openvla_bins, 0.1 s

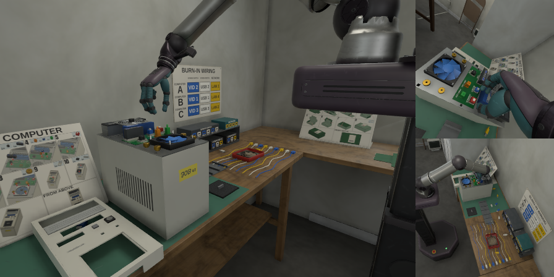R -161 -97 739, 6 96 26, -68 23 -69, 31, tips 15 24 125, 24 70 126, 6 70 125, -10 40 66, -21 39 60. Base. Camera 422, 0 -97 -26

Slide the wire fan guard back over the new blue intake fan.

125 128 128 128 129 130 48 129 136 126 127 123 126 128 123 127 128 128 126 128 129 127 128 128 128
